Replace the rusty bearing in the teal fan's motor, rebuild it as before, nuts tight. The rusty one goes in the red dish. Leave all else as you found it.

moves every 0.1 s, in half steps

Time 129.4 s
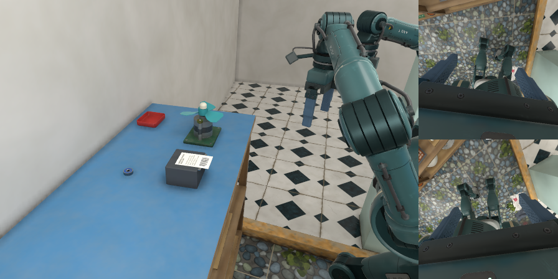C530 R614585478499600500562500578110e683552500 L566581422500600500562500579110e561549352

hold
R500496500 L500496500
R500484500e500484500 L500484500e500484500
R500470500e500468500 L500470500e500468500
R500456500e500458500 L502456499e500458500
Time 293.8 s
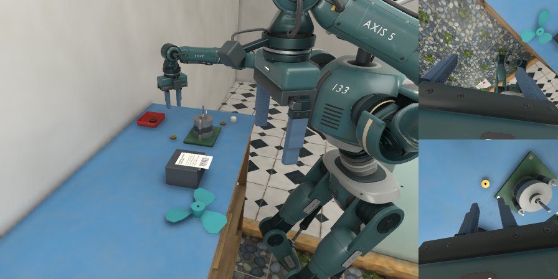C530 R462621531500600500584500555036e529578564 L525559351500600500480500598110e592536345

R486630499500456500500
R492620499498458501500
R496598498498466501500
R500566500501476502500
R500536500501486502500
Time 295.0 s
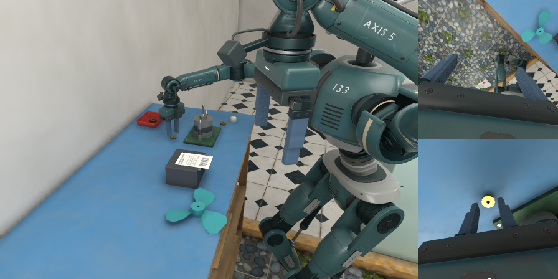C530 R460653531499600500559500581035e528591562 L525559351500600500480500598110e592536345

R500530500
R500520500
hold
hold
R500498500500500500465
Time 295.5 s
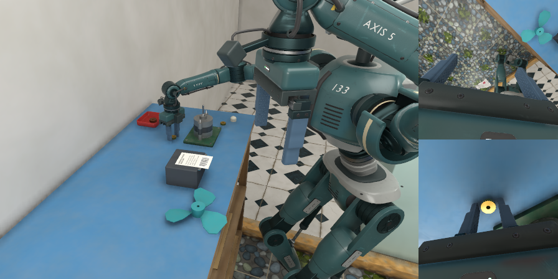C530 R460658531499600500559500581035e528593561 L525559351500600500480500598110e592536345

R500500500
hold
hold
hold
hold
R500486500500494500507
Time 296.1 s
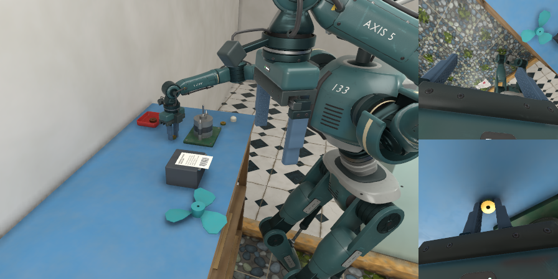C530 R460658531499600500559500581025e528593561 L525559351500600500480500598110e592536345

R503468500500484500500
R507436499500466500500
R514412499499450498500
R529396494499436498500
R551396490500428500500
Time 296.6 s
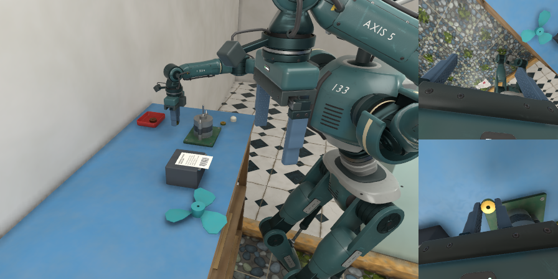C530 R464637530499600499521501598025e530586565 L525559351500600500480500598110e592536345

R577412486500424500500
R597434483500426500500e546474550
R600464483500434497500e546482547
R588492485500444497500
R556514490500460497500
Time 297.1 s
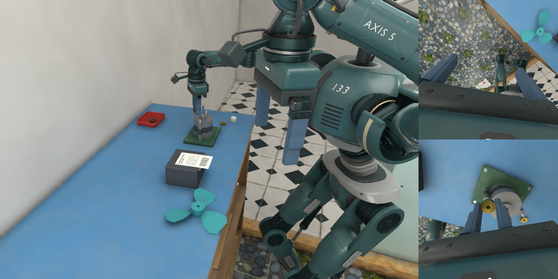C530 R487626526499600500462500593025e541580577 L525559351500600500480500598110e592536345

R526522494499476498500
R509520498499488498500
hold
hold
hold
R498508501500500500490
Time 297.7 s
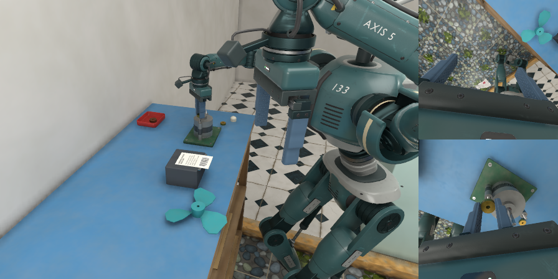C530 R489629526500600499455500589025e543581578 L525559351500600500480500598110e592536345

R498516501
R500520500
R500520500
R500518500
R500516500
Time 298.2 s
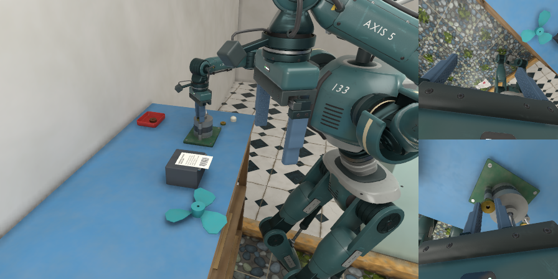C530 R489633526500600499455500589025e543583579 L525559351500600500480500598110e592536345

hold
hold
R500502500500548500500
R500502500500596500500
R500502500500618500500
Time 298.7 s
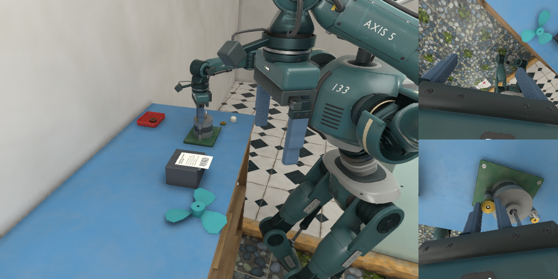C530 R489634526499600500486500599025e543583579 L525559351500600500480500598110e592536345

R500502500500620500500
R500502500500620500500e501498502
R500502500500618500500
R500502500500618500500
R500502500500620500500
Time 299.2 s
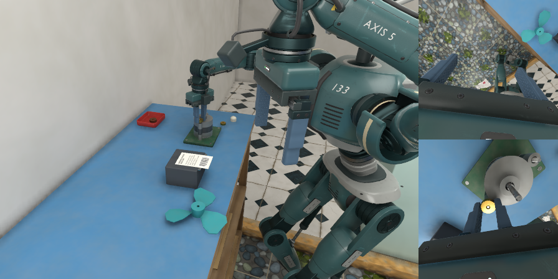C530 R489634526499600500581501559025e543583578 L525559351500600500480500598110e592536345

R500502500500620500500
R501502502499620498500e501496502
R501502502499620498500
R501502502500620500500
R501502502500618500500
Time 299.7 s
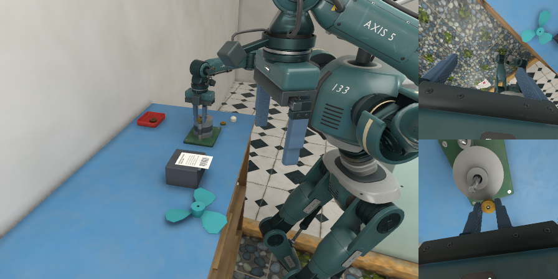C530 R489635526499600500589501455025e543583579 L525559351500600500480500598110e592536345

R501502502500618500500
R501502502500620500500
R501502502499620498500e501496502
R501502502499620498500
R501502502500620500500
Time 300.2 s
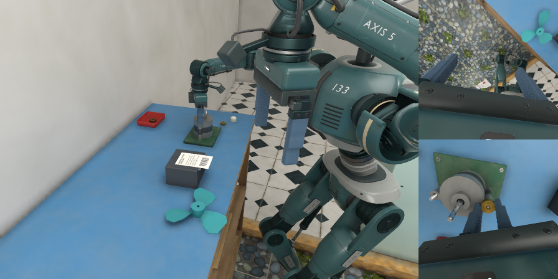C530 R489635526499600500503500400025e543583579 L525559351500600500480500598110e592536345

R501502502500620500500
R500502500499618498500
R500502500499618498500
R500502500500620500500e501498502
R500502500500620500500
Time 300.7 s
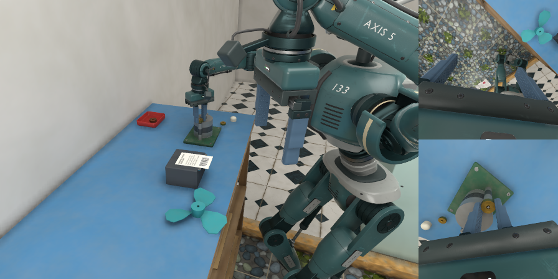C530 R489635526500600500413500451025e543584578 L525559351500600500480500598110e592536345

R500502500500620500500
R500502500500620500500
R500502500500612500500
R500502500500570500500
R500502500500526500500
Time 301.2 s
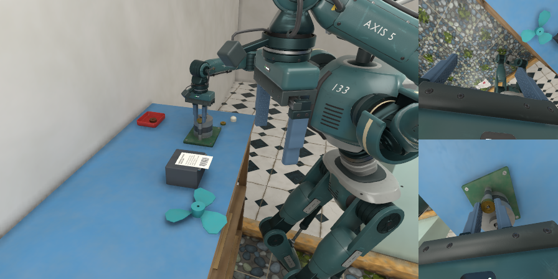C530 R489635526500600500409500542025e543584578 L525559351500600500480500598110e592536345

hold
R500502500500500500500
R500502500500492500510
R500502500500450500500e503492503
R500502500500404500500
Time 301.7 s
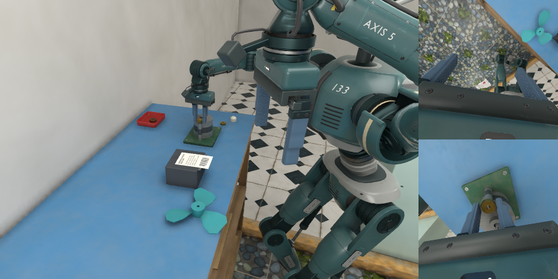C530 R489635526500600500405500532034e543584578 L525559351500600500480500598110e592536345

R500498500500382500500
R500500500500378500500
R500500500500378500500
R500500500500376500500
R500500500500376500500
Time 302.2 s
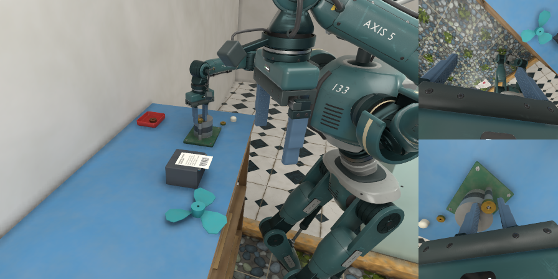C530 R489635526500600500429500430035e543584578 L525559351500600500480500598110e592536345

R500500500500378500500e501496502
R500500500498378501500
R500498500498378501500
R500500500500378500500
R500500500500378500500
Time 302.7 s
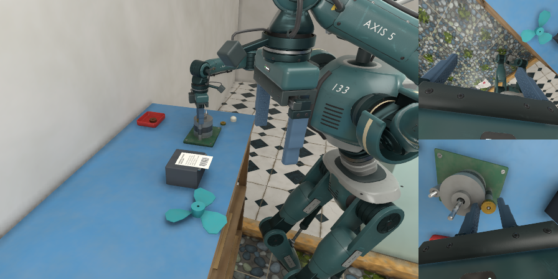C530 R489635526500600500531500405035e543584579 L525559351500600500480500598110e592536345

R500500500500376500500e501496502
R500500500500378500500
R499500498500378500500
R500502500500378500500
R500500500500378500500
